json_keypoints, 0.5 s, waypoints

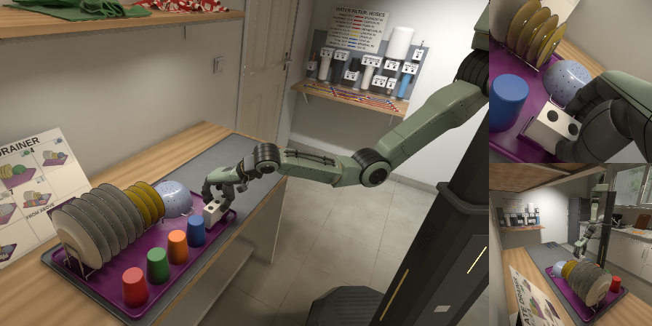R 62 739 89, 3 8 -100, 57 81 8, 29, tips 20 32 148, 30 79 150, 8 80 149, -14 51 68. Base. Camera -713 765 726, 85 -11 -52, -8 -99 9
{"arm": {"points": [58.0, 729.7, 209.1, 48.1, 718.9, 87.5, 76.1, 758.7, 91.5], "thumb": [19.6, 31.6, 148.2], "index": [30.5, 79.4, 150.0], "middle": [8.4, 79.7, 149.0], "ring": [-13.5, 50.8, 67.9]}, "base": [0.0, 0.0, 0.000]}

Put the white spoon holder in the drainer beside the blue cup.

{"arm": {"points": [67.2, 741.4, 200.9, 56.0, 729.2, 80.8, 75.6, 757.2, 81.0], "thumb": [22.0, 48.6, 144.1], "index": [29.7, 70.4, 147.7], "middle": [8.0, 72.7, 146.7], "ring": [-13.5, 51.3, 67.4]}, "base": [0.0, 0.0, -0.001]}
